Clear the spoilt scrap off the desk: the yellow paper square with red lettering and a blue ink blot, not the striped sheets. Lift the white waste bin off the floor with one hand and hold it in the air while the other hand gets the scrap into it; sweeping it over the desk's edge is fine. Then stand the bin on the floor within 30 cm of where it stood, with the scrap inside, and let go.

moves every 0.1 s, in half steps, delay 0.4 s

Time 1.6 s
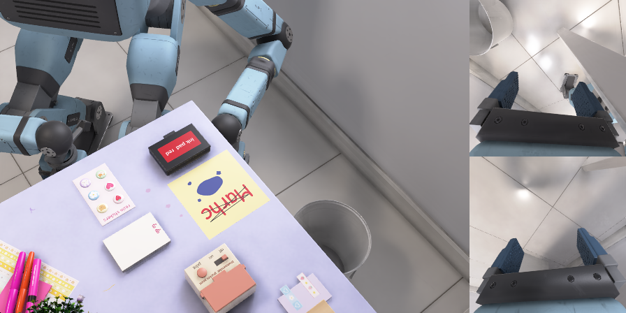C557 R411789419500600500599500485094e314754441 L502807440500600500401500514094e536778533

hold
L512504499500498500500
L530510499500492500500
L552520500500486502500
L570528502500480502500
L584532502500478500500
L591534500498476500500
L591536500498474502500
L591536500500474502500
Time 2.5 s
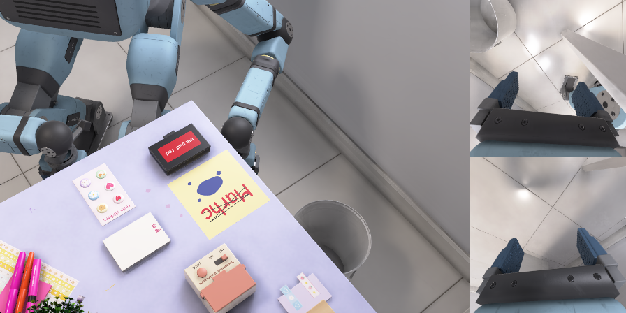C557 R411789419500600500599500485094e314754441 L511811440499600500400499507094e536776536

L593536501500476500500
L593534501500476500500
L593534501498476502500
L593534499498476502500
L593536501500474500500
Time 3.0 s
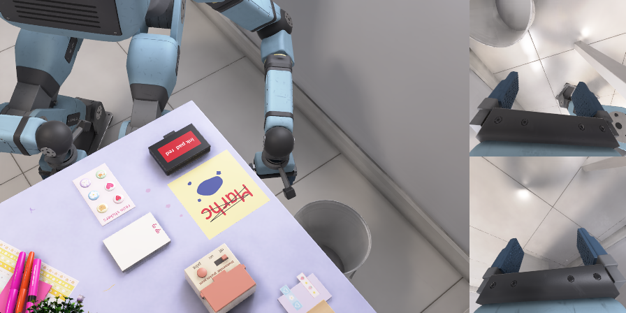C557 R411789419500600500599500485094e314754441 L536821441498600499402497482094e536775541

L593536499500474500500
L591538498500476500500
L589540500500476500500
L589542500498476500500
L587546498498474500500
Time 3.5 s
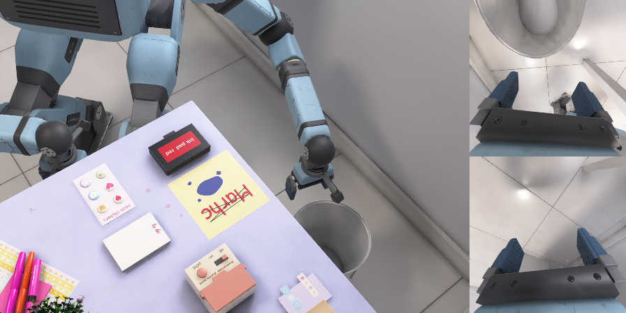C557 R411789419500600500599500485094e314754441 L562831441496600498409496459094e536775539

L583552497500474502500
L577556499500476500500
L561554499500480500500
L542548499500484500500
L524530499500490498500
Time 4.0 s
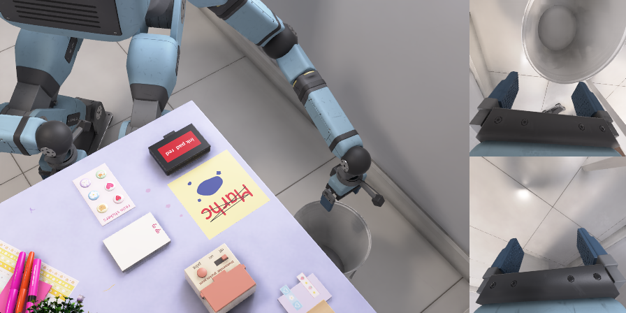C557 R411789419500600500599500485094e314754441 L587843441495600496421494439094e539777529

L508512497
hold
hold
L500502500498500500491
L500522502
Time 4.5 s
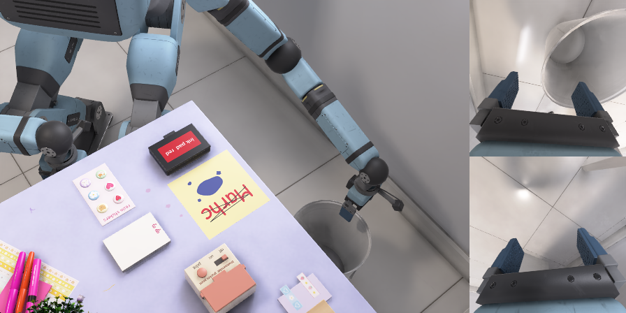C557 R411789419500600500599500485094e314754441 L600855442495600495432493427094e541778517

L500544502500500500477
L498566500
L498576502500500500485
L498564502
L500542502500500500460
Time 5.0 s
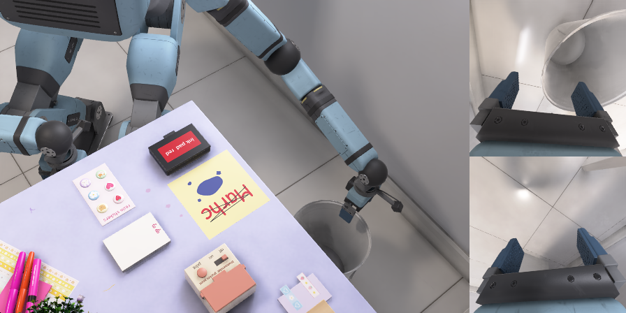C557 R411789419500600500599500485094e314754441 L600858442495600495431493428082e540778516

L500522500500500500460
L500508500500500500464
hold
hold
hold
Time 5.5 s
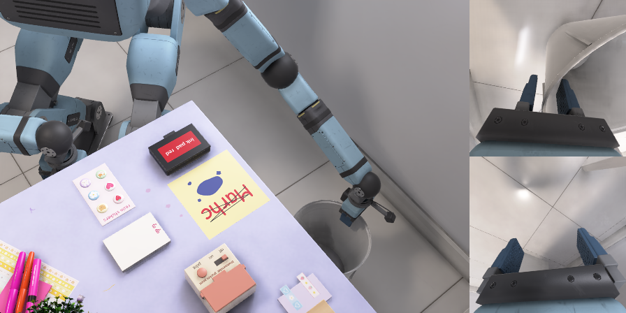C557 R411789419500600500599500485094e314754441 L599874442495600495432493427025e538781506

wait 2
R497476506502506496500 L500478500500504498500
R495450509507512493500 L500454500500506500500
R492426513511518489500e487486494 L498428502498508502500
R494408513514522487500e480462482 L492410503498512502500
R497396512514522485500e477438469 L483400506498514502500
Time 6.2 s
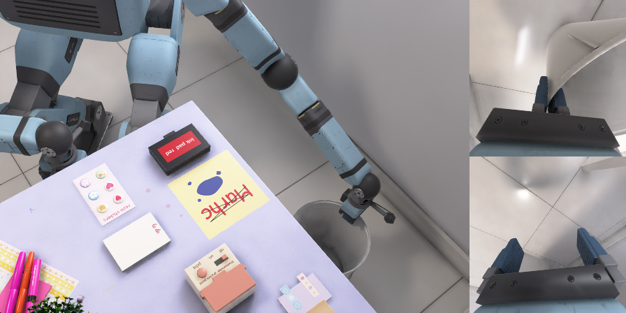C557 R411789419500600500599500485094e314754441 L599875442495600495432492427006e538781505

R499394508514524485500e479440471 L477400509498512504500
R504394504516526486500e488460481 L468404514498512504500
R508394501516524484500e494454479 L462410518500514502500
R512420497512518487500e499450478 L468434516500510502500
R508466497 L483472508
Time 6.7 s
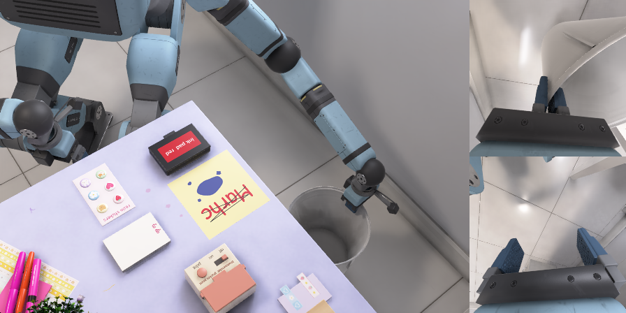C557 R410768422511599509594492468094e309746437 L597854443494600495425493435006e541777520

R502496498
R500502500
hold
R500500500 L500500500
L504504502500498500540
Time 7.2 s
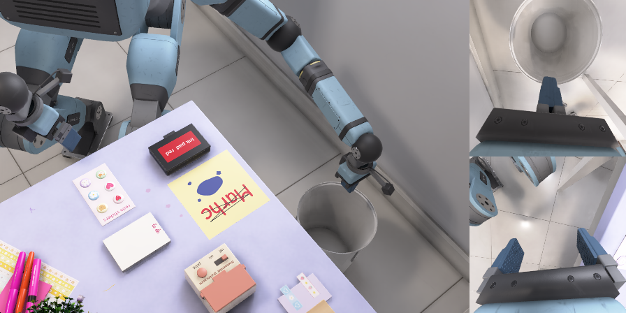C557 R412745423525596516586486450094e308735432 L590835446493600495419491442000e541774533

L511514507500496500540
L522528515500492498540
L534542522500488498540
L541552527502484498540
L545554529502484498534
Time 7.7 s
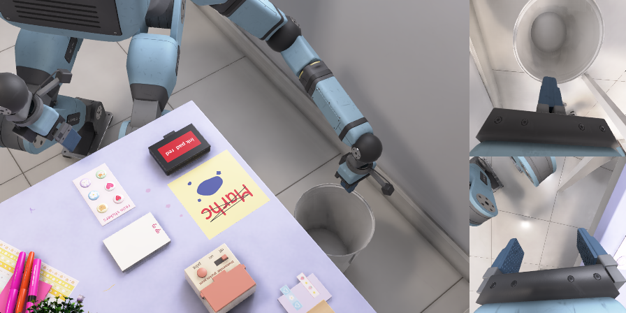C557 R412745423525596516586486451094e308735432 L590835447492600495420491441000e541774533

L541548527500486498500
L532538520500488498500
L520524514500492498500
L509510507
hold
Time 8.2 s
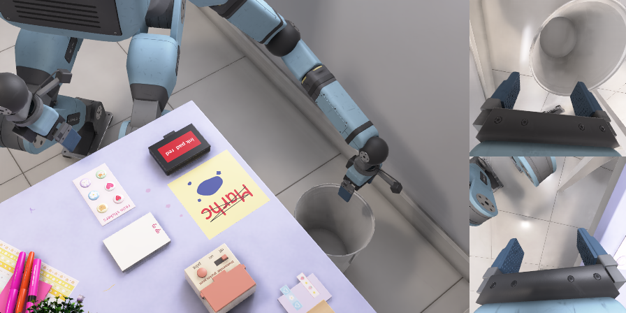C557 R412745423525596516586486451094e308735432 L599847453494600495427492432094e541775530

hold
L500516500
L500534500500500500491
L500552500
L500564502500500500477
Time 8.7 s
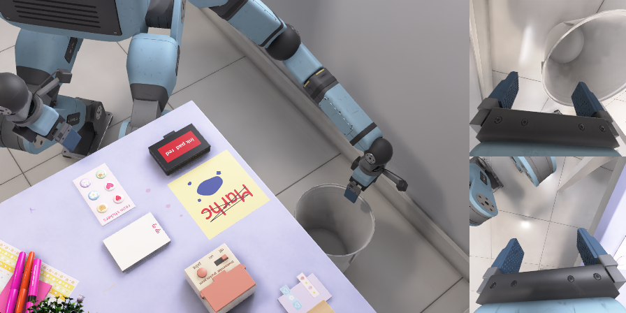C557 R412745423525596516586486451094e308735432 L604853456495600495431493428094e541776527

L498566500
L498562500500500498485
L500546500
L500530500500500500460
L500516500500500500460
